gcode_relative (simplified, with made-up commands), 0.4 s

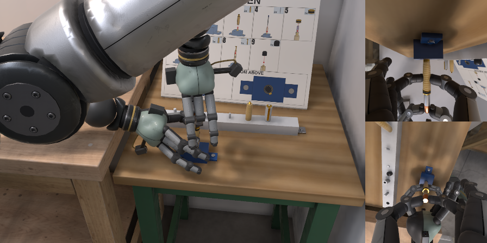R 341 -434 936, 1 -2 -100, -100 -9 -1, 6, tips 0 -14 128, 23 77 145, 0 10 130, -23 78 145. L 340 -440 881, -6 -93 -37, 99 -10 9, 7, tips 0 14 129, 23 -77 145, 0 -11 130, -23 -77 145. Base. Camera -276 -383 1405, 79 -3 -61, -6 -100 -4

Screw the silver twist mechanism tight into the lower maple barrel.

T1 G91 G1 X-0.2 Y-0.7 Z-0.1 A0.0 B0.1 C1.5 S8.0
T1 M100 (thumb) 0.0 -6.6 3.2
T1 M100 (middle) 0.0 10.0 4.6
T2 G91 G1 X0.0 Y0.0 Z0.0 A0.0 B0.0 C0.0 S0.0
